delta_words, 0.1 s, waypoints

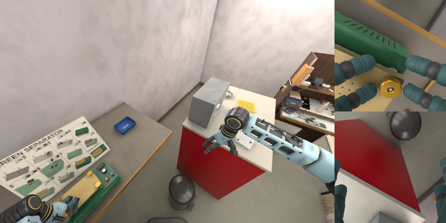R 257 521 284, 0 100 0, -100 0 0, 112, tips 19 -66 131, 19 66 131, -19 66 131, -19 -66 131. L -432 682 38, 9 100 -1, -17 1 -99, 29, tips 19 22 109, 19 -22 109, -19 -22 109, -19 22 109. Base. Head 0 43. Camera 776, 0 68 73, 100 0 0

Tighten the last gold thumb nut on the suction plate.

R right 0 tipaway 0t500500500i500500500m500500500r500500500 L left 2 away 15 ccw 46 close 1t500500500i500500500m500499500r500501500 B500500500 E499499
